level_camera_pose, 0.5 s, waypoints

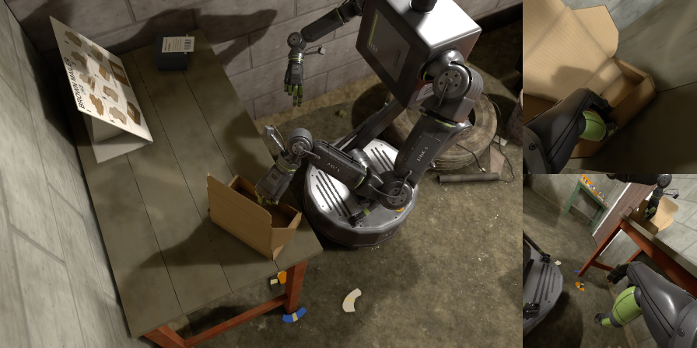R 112 1373 1123, -3 93 -37, -7 -37 -93, 70, tips 15 4 124, 24 89 125, 6 89 126, -10 40 66, -21 39 59. L -11 1146 562, -2 100 -3, 72 3 69, 0, tips 16 -38 124, 24 -53 125, 6 -50 125, -10 -42 56, -22 -42 51. Base. Camera 1995, -2 87 49, 100 2 0
R528843531497593463493463407070t500500500i500500500m500500500r500500500l500500500 L497786391498600497572503569000t500500500i500500500m500500500r500500500l500500500 B500500500

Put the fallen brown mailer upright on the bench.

R528843531496593463493463407070l500500499 L486787392498600499589503546000t500487495i498505498m500505497r500498499
